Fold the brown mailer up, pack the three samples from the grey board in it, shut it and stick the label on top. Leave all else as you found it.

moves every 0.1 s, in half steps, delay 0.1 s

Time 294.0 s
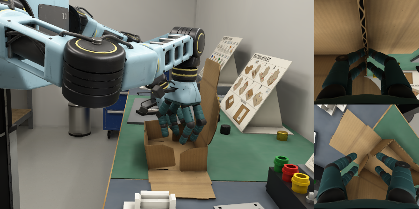C513 R515561447498600503431497572043t519471631i519529631m481529631r481471631e474517383 L522577510549587500500500600000t519505630i519494631m481494630r481506630e473518582

R499504486504450500500
R499504486504450500500t500498500i500503500m500503500r500497500
R499504486502450500500
R499504486502450502500t500498500i500502500r500498500
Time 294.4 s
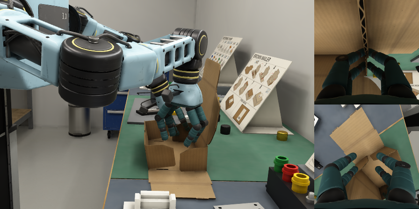C513 R515562445496600504412495546045t519469631i519531631m481530631r481470631e473516381 L522577510549587500500500600000t519505630i519494631m481494630r481506630e473518582

R499502486502448502500
R499504486502450502500
R499506488502450500500
R499510488502454500500
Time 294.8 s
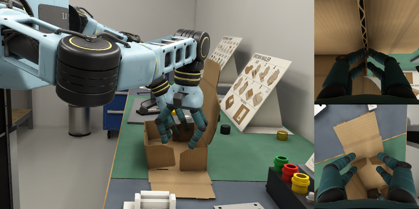C513 R515563443494600504402494520047t519468631i519532631m481532631r481468631e472516380 L522577510549587500500500600000t519505630i519494631m481494630r481506630e473518582

R499520490502462500500
R497530492502472500500
R498544496500482500500
R498554500
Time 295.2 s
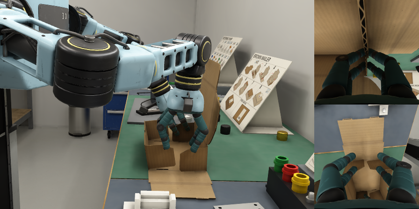C513 R515566441494600503400494499047t519468631i519532631m481532631r481468631e471517379 L522577510549587500500500600000t519505630i519494631m481494630r481506630e473518582

R498558504
R499556510r500501500
R498544524500500502500t500506499i500491499m500491499r500509498
R498532540500500504500t500501500i500499500m500499500r500501500
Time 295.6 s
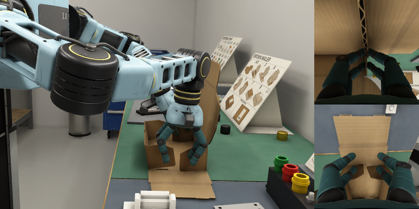C513 R515575442493600503400493496047t519468631i519531631m481531631r481469631e471520381 L522577510549587500500500600000t519505630i519494631m481494630r481506630e473518582

R499524552501500506500r500499500 L498504502500500500500
R499520556501500506500t500493501i500508501m500508501r500492501
R500520558501500506500t500490500i500511500m500511500r500487500
R498520559500500502500t500495500i500506500m500507500r500491500
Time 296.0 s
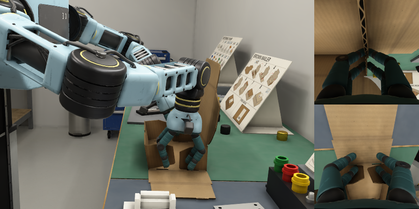C513 R515579449490599503401490497046t519468631i519531631m481531631r481470631e474522386 L522577510549587500500500600000t519505630i519494631m481494630r481506630e473518583

R496518559499500494500t500487500i500514500m500518499r500481499
R495516557501500488500t500477500i500524500m500531498r500468497
R496510541501500488500t500478500i500523500m500534496r500465495
R496504524501500492500m500528494r500472493
